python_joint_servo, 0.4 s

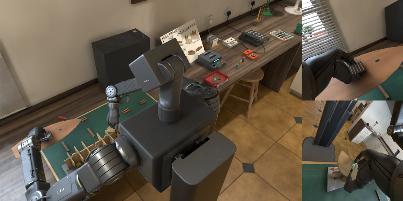R joints 74 15 -105 58 127 -74 -111, 481 -36 118, -2 4 -100, -78 62 5, 30, tips 13 11 91, 13 69 92, 5 38 54, -9 35 48, -18 34 44. L joints 25 44 -26 82 66 -34 7, 620 290 172, 26 -42 -87, -96 1 -29, 28, tips 13 -19 104, 19 -60 105, 6 -60 105, -8 -36 47, -18 -35 42. Torso joints 807. Base. Camera -317 370 1135, 57 -46 -68, -63 -78 0
right.servo_j([1.284, 0.265, -1.829, 1.006, 2.224, -1.295, -1.942])
right.gripper.move(0.030)
right.move_thumb(0.013, 0.011, 0.091)
right.move_index(0.013, 0.069, 0.092)
right.move_middle(0.005, 0.038, 0.054)
right.move_ring(-0.009, 0.035, 0.048)
right.move_little(-0.018, 0.034, 0.044)
left.servo_j([0.434, 0.768, -0.448, 1.433, 1.146, -0.588, 0.128])
left.gripper.move(0.028)
left.move_thumb(0.013, -0.019, 0.104)
left.move_index(0.019, -0.060, 0.105)
left.move_middle(0.006, -0.060, 0.105)
left.move_ring(-0.008, -0.036, 0.047)
left.move_little(-0.018, -0.035, 0.042)
torso.move(0.807)
base.move(0.000, 0.000, 0.000)

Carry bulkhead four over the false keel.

right.servo_j([1.278, 0.263, -1.839, 1.003, 2.226, -1.271, -1.954])
right.gripper.move(0.015)
right.move_thumb(0.013, 0.015, 0.090)
right.move_index(0.014, 0.064, 0.091)
right.move_middle(0.005, 0.037, 0.054)
right.move_little(-0.018, 0.034, 0.045)
left.servo_j([0.434, 0.769, -0.447, 1.433, 1.148, -0.588, 0.127])
left.gripper.move(0.014)
left.move_thumb(0.016, -0.044, 0.096)
left.move_index(0.018, -0.045, 0.101)
left.move_middle(0.005, -0.049, 0.101)
left.move_ring(-0.009, -0.036, 0.047)
left.move_little(-0.018, -0.034, 0.043)
